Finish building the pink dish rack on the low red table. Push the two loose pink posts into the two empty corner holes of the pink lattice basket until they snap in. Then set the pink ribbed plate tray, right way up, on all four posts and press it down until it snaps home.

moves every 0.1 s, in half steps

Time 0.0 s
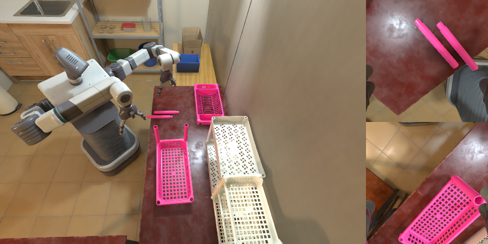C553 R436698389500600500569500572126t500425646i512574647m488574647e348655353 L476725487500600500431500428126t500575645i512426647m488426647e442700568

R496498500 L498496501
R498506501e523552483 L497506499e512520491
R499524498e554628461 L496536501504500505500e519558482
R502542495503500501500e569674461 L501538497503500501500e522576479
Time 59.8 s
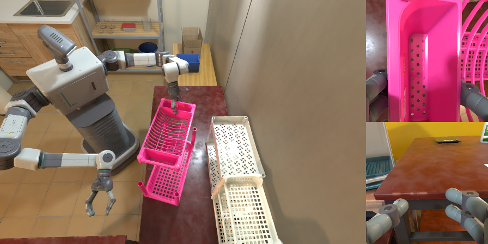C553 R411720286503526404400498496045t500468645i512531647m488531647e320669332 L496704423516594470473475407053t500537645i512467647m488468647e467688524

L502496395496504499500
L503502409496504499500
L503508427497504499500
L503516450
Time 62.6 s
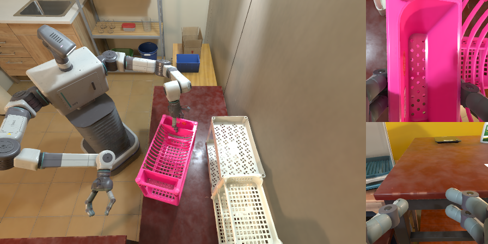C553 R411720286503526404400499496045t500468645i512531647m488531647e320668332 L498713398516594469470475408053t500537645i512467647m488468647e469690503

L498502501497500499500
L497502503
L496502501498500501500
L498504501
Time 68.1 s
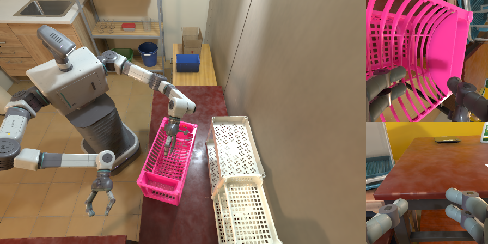C553 R411720286503526404400499496045t500468645i512531647m488531647e320668332 L485706353480568429482427434049t500533645i512467647m488467647e462699476

L493548479t500495500i500505500m500505500
L495550485t500495500i500506500m500506500
L494546489t500495500i500506500m500506500
L493542492t500495500i500506500m500506500
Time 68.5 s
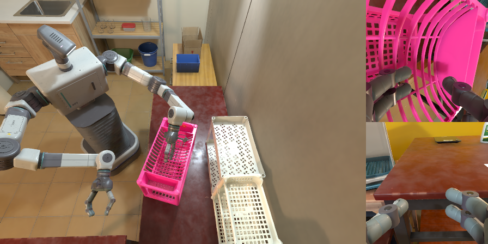C553 R411720286503526404400499496045t500468645i512531647m488531647e320668332 L484717349480567428482426436036t500527645i512474647m488474647e460704475

L496526495t500495500i500506500m500506500
L497516499t500495500i500506500m500506500
Lt500495500i500506500m500506500
Lt500495500i500506500m500506500
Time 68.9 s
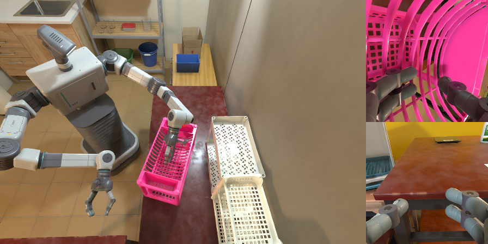C553 R411720286503526404400499496045t500468645i512531647m488531647e320668332 L484721349481567428482426435023t500521645i512481647m488481647e460706475

Lt500495500i500506500m500506500
Lt500495500i500506500m500506500
Lt500495500i500506499m500506499
L499502503t500495500i500506499m500506499
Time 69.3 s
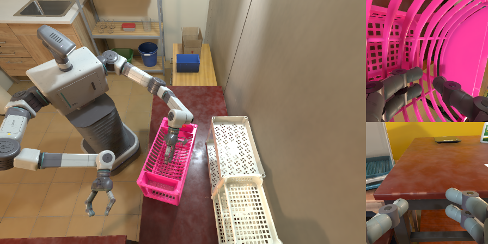C553 R411720286503526404400499496045t500468645i512531647m488531647e320668332 L484721349481567428482426435011t500515645i512487647m488487647e460706475

L499508503t500495500i500506500m500505500
L498510501t500495500m500505500
L498510501t500495500i500505500m500504500
L496510501t500495500i500505500m500505500
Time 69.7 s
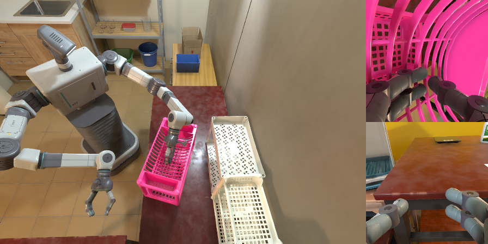C553 R411720286503526404400499496045t500468645i512531647m488531647e320668332 L484724349481567428482426435000t500509645i512493647m488494646e459707475

L497510503t500495500
L497512503t500492496i500507497m500505498
L498516501t500478487i500518491m500516492
L497518499t500478487
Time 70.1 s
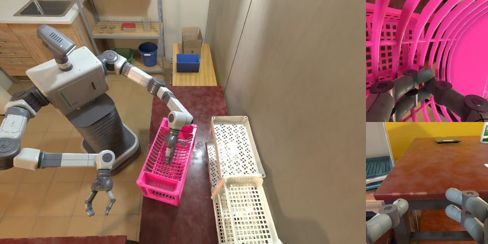C553 R411720286503526404400499496045t500468645i512531647m488531647e320668333 L484725349481567428482425436000t500505644i512500645m488501644e459708475

L497522499t500485492i500510495m500508496
L497526499t500492496i500503498m500501499
L497530499t500499500i500497501m500495502
L497536499t500499499i500496501m500494502
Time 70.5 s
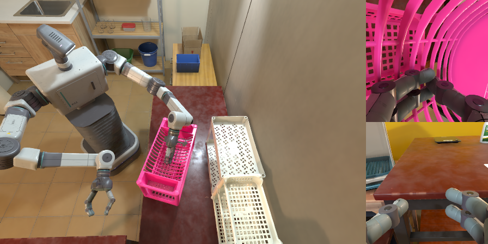C553 R411720286503526404400499496045t500468645i512531647m488531647e320669333 L484725349481567428482426436000t500507645i512501644m488503644e459708475

L497540497t500498499
L497542497m500493502
hold
Li500494502
Lt500497499m500491503
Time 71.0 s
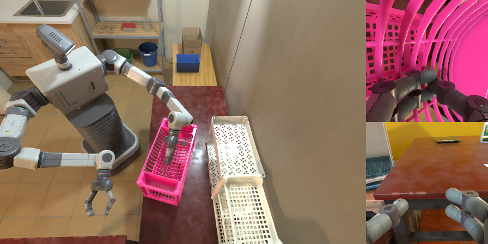C553 R411720286503526404400499496045t500468645i512531647m488531647e321669333 L484726349481567429482426435000t500509645i512503644m488504643e459708475

L500502500500500500500
L499510498
L497522497496500501500
L492510503t500499499m500493502
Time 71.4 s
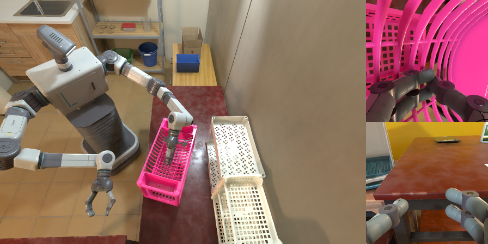C553 R411720286503526404400499496045t500468645i512531647m488531647e321669332 L484726349481567429482426435000t500508645i512501644m488502644e459708475

R497496503 L494488502
L496460501
L496430501
L495410504
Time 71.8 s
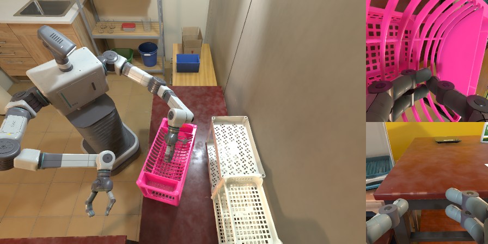C553 R411720286503526404400499496045t500468645i512531647m488531647e320669332 L484716348481567429482426435000t500507644i512497646m488495645e460704474

L496406506t500493496i500505498m500505498
L502416510t500500499i500497500m500498500
L503420514t500521503i500477503m500478503
L504432518t500538502i500466502m500464502
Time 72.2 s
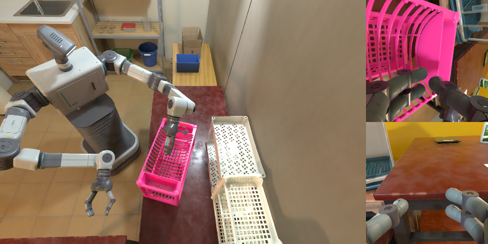C553 R411720286503526404400499496045t500468645i512531647m488531647e320668332 L485698351481567428482426435014t500517645i512486647m488485647e462695473

L503446520t500536501i500463500m500464500
L502462516t500522499i500476499m500477499
L500476511t500508499
hold
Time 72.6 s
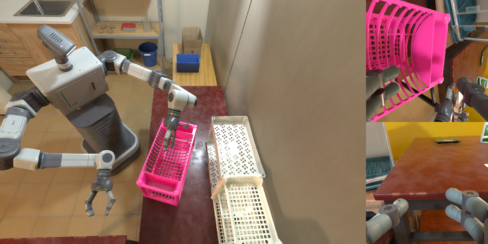C553 R411720286503526404400499496045t500468645i512531647m488531647e320668332 L485691353481567428482426435071t500545645i512458647m488457647e463691474

L499496503m500499500
hold
Lt500499500
Li500501500m500501500
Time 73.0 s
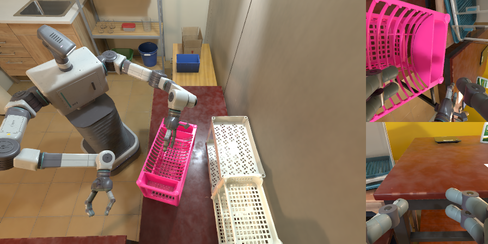C553 R411720286503526404400499496045t500468645i512531647m488531647e320668332 L485691354481567428482426435072t500545645i512457647m488456647e463691474

hold
hold
hold
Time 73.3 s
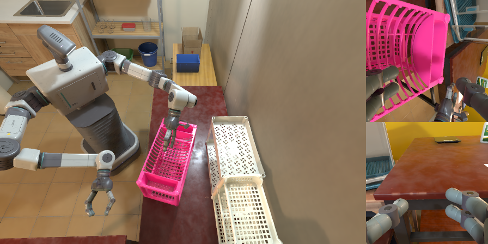C553 R411720286503526404400499496045t500468645i512531647m488531647e320668332 L485691354481567428482426435071t500545645i512457647m488457647e463691474

hold
hold
hold
L497498503
done
